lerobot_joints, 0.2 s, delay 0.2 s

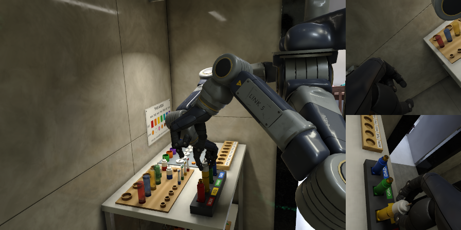R joints -10 82 -108 64 105 -105 -158, 374 -1 137, -1 -1 -100, -61 -79 1, 19, tips 14 29 124, 25 63 125, 6 63 125, -10 43 56, -22 42 51. L joints 92 64 -68 140 64 -93 34, 341 279 303, 0 0 -100, -100 1 0, 14, tips 15 -27 124, 15 -67 126, 6 -44 74, -10 -40 66, -21 -39 60. Torso joints 682. Base. Camera 154 843 545, 36 -90 -23, -93 -36 -6
{"right_j1.pos": -9.6, "right_j2.pos": 81.8, "right_j3.pos": -108.3, "right_j4.pos": 64.1, "right_j5.pos": 104.6, "right_j6.pos": -105.1, "right_j7.pos": -158.3, "right_grip.pos": 19, "right_thumb_x.pos": 14.4, "right_thumb_y.pos": 29.4, "right_thumb_z.pos": 124.1, "right_index_x.pos": 24.6, "right_index_y.pos": 62.7, "right_index_z.pos": 124.9, "right_middle_x.pos": 5.6, "right_middle_y.pos": 63.4, "right_middle_z.pos": 125.4, "right_ring_x.pos": -9.9, "right_ring_y.pos": 43.5, "right_ring_z.pos": 55.6, "right_little_x.pos": -21.8, "right_little_y.pos": 41.7, "right_little_z.pos": 50.7, "left_j1.pos": 91.6, "left_j2.pos": 64.4, "left_j3.pos": -68.2, "left_j4.pos": 139.6, "left_j5.pos": 64.4, "left_j6.pos": -93.4, "left_j7.pos": 33.9, "left_grip.pos": 14, "left_thumb_x.pos": 14.8, "left_thumb_y.pos": -26.6, "left_thumb_z.pos": 124.0, "left_index_x.pos": 15.0, "left_index_y.pos": -67.3, "left_index_z.pos": 125.7, "left_middle_x.pos": 6.4, "left_middle_y.pos": -43.5, "left_middle_z.pos": 74.2, "left_ring_x.pos": -9.8, "left_ring_y.pos": -40.4, "left_ring_z.pos": 66.1, "left_little_x.pos": -21.1, "left_little_y.pos": -38.8, "left_little_z.pos": 59.8, "t1.pos": 682.1, "forward.pos": 0.0, "left.pos": 0.0, "turn_left.pos": 0.0}

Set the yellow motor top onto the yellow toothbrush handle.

{"right_j1.pos": 2.7, "right_j2.pos": 78.1, "right_j3.pos": -102.3, "right_j4.pos": 64.0, "right_j5.pos": 115.3, "right_j6.pos": -95.7, "right_j7.pos": -126.6, "right_grip.pos": 4, "right_thumb_x.pos": 17.8, "right_thumb_y.pos": 56.1, "right_thumb_z.pos": 113.9, "right_index_x.pos": 22.1, "right_index_y.pos": 49.7, "right_index_z.pos": 120.3, "right_middle_x.pos": 5.6, "right_middle_y.pos": 48.4, "right_middle_z.pos": 118.4, "right_ring_x.pos": -10.0, "right_ring_y.pos": 43.7, "right_ring_z.pos": 55.3, "right_little_x.pos": -21.1, "right_little_y.pos": 40.9, "right_little_z.pos": 51.3, "left_j1.pos": 91.6, "left_j2.pos": 64.4, "left_j3.pos": -68.1, "left_j4.pos": 139.6, "left_j5.pos": 64.4, "left_j6.pos": -93.4, "left_j7.pos": 33.9, "left_grip.pos": 14, "left_thumb_x.pos": 14.9, "left_thumb_y.pos": -25.8, "left_thumb_z.pos": 124.0, "left_index_x.pos": 14.9, "left_index_y.pos": -67.0, "left_index_z.pos": 125.6, "left_middle_x.pos": 6.2, "left_middle_y.pos": -43.6, "left_middle_z.pos": 74.2, "left_ring_x.pos": -9.9, "left_ring_y.pos": -40.5, "left_ring_z.pos": 66.1, "left_little_x.pos": -20.9, "left_little_y.pos": -38.7, "left_little_z.pos": 59.8, "t1.pos": 682.3, "forward.pos": 0.1, "left.pos": 0.1, "turn_left.pos": 0.0}
